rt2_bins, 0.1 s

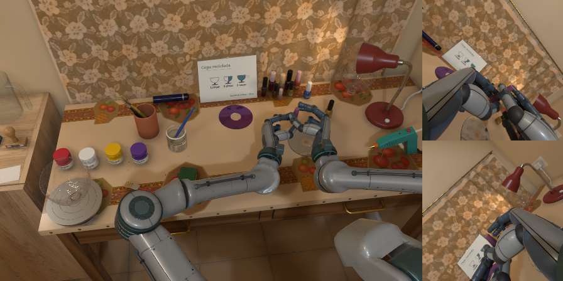R 620 -32 941, 74 67 1, 67 -74 6, 28, tips 15 26 121, 24 69 123, 7 69 123, -9 31 78, -18 32 70. L 620 -23 906, 53 -85 -2, -85 -53 -5, 12, tips 14 -34 122, 24 -59 122, 6 -62 123, -8 -29 64, -17 -31 57. Camera -84 227 1654, 65 -1 -76, -4 -100 -2

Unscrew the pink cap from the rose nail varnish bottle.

0 126 128 127 129 126 126 199 128 128 128 128 128 128 128 128 128 128 128 128 128 128 128 128 128 128 128 128 128 255 128 128 128 128 128 128 128 128 128 128 128 128 128 128 128
